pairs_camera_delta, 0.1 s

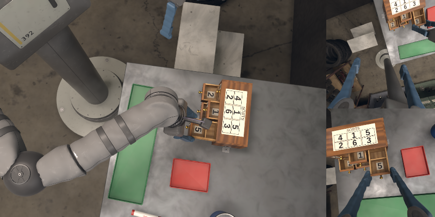R 84 59 936, 36 25 90, -14 97 -21, 59. L 47 -254 792, 0 21 98, -57 80 -17, 124. Camera 1860, 0 -21 -98

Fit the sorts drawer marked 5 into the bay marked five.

R: position x=+5 y=+1 z=+2 rotation rx=-0.5 ry=+2.3 rz=-0.5 grip=-10
